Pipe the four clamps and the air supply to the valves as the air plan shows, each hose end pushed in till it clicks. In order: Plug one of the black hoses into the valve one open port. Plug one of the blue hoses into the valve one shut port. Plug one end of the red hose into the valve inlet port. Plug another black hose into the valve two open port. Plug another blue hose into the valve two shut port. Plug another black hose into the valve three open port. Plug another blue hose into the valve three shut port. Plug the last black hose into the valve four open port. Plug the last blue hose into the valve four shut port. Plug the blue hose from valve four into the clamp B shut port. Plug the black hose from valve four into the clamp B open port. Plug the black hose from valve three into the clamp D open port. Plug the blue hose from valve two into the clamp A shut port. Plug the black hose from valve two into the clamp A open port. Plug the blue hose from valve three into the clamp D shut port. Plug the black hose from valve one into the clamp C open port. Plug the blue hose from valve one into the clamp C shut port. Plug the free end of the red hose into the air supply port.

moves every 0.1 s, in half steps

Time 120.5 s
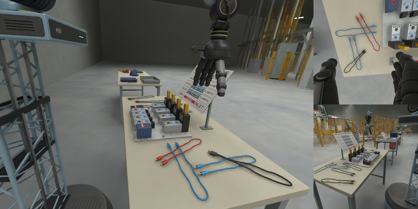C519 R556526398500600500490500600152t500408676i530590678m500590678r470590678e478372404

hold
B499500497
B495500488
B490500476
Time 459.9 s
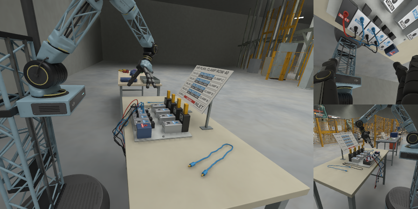C519 R469549494474586456578492439152t500410677i530621660m500588678r470624657e435427442

R507518544523472515500t500509499i500503497m500491499
R510526563529458520500t500510500m500491500e548536491
R513536583535444522500t500509500m500490500e562548494
R516542597541432519500t500508500m500490500e566558498
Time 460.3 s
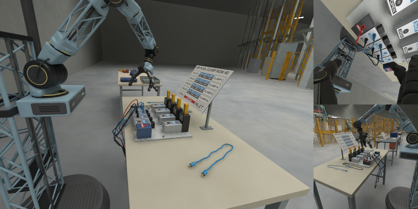C519 R472554507474591466593514466131t500422676i530621661m500576678r470624657e444435441

R515544603543426517500t500506500m500489500e566564502
R513544603543424515500t500506500m500489500e565568506
R515544605541424511500t500507499m500489500e563570510
R515544605541424507500t500507499m500489500e559574516
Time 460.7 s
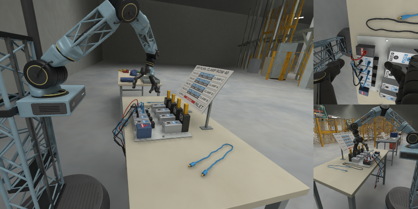C519 R475564530477596481592527527109t500429676i530620661m500562678r470624657e459450443

R513546605538422504500t500508500m500489500e553574521
R515546603536420500500t500508500m500489500e548576527
R515544605534420494500t500509500m500488496e540574533
R513544605534420492500t500509500m500488490e535572538
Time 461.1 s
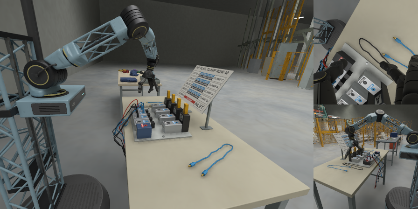C519 R478572550482598493565517574090t500437676i530620661m500550678r470624657e470467450

R513544605529418488500t500509500m500489486e529570544
R515544603527420484500t500509500m500490487e523568551
R512542595523428484500t500509498m500491492e515558549
R509536582517438483500t500510493m500491496e507546548
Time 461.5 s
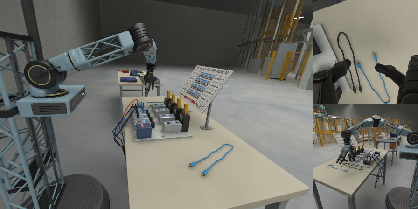C519 R482583575491599506505495600061t500448676i530620661m500533661r470624657e475482461

R508524558511454485500t500511488m500491498
R504516538507470488500t500511485m500490500
R501508518505484492500t500510488m500495500
R500502506t500509493m500495500
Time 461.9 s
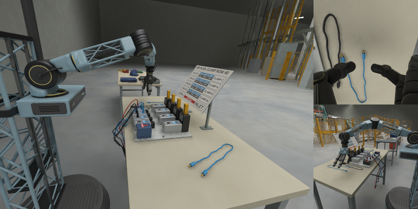C519 R483587584497600509479490597036t500464660i530620661m500522660r470624657e475486467

Rt500507498
Rt500506500
Rt500505501
Rt500507500
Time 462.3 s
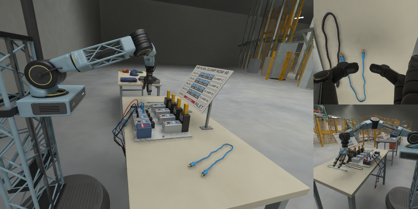C519 R483587584498599510479490597025t500471658i530620661m500520660r470624657e475486467

hold
Rt500505500
R500500500t500501499m500496498
R502512500t500499500m500499500
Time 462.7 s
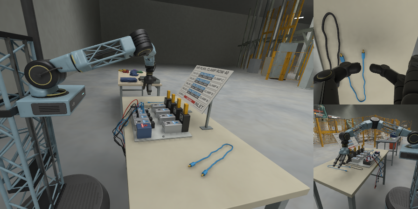C519 R483587584498599510479490597019t500477658i530620661m500519660r470624657e475486467

R502530500498498500500t500500499m500499500
R504552500t500502500i500505496m500502501e509534509
R506568502498496500500
R504562500
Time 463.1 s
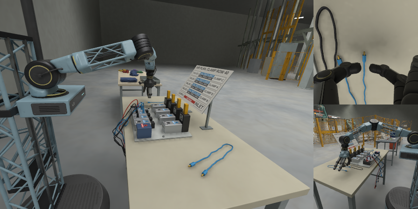C519 R484597584497600509477491597018t500477658i530623658m500519660r470624657e476492469

R502544500500496500500
R500522498
hold
hold
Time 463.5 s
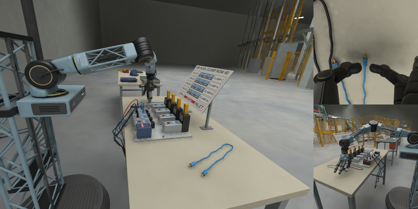C519 R484604584497600508475491597018t500478657i530625657m500519660r470624657e477495470

hold
R500500500
R500504500
R500508500
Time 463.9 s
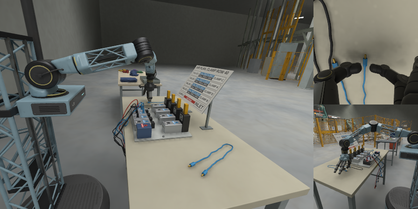C519 R484604584497600509475491597018t500478657i530625657m500519660r470624657e477495470

R500510500
R500510500
R500512500
R500512500
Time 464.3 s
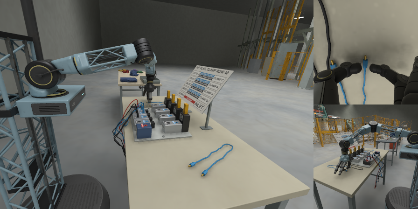C519 R484606584497600508475491597018t500478657i530625657m500519660r470624657e477497471

R500512500e504512500
R500510500
R502510500
R502510500
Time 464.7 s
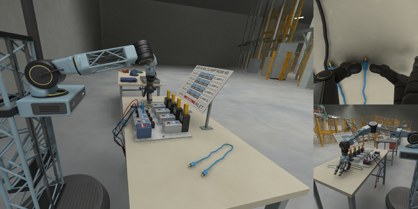C519 R484609585497600508475491597018t500478657i530625657m500519660r470624657e478499471

R500510500
R500510500
R500510500
R500510500
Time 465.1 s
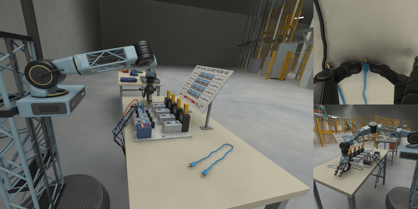C519 R485611584497600508475491597018t500479657i530625657m500519660r470624657e478500471

R500498500t500500501
hold
hold
R500500500
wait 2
Rt500502500m500498500
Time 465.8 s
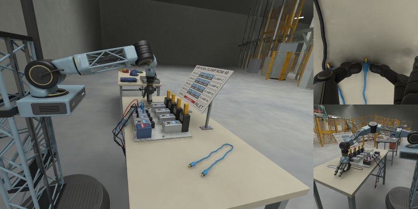C519 R485610585497600508475491597018t500479658i530625657m500519660r470624657e478499471

Rt500505500m500495500
hold
Rt500504500m500495500
Rt500503500m500495500
Rt500501499i500498501m500495498r500499501
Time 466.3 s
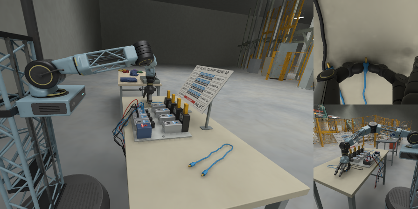C519 R485610585497600509475491597009t500483658i530625657m500515661r470624657e478499471

Ri500497503m500496497r500497503
Rt500503498i500495504m500494497r500496504
Ri500495504m500495498r500495504
Ri500497503
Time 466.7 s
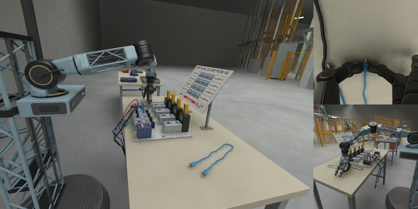C519 R485610585497600509475491597008t500483657i530620661m500513660r470620661e478499471

Ri500498501
R500498500
R500494500
R500484500500502498500
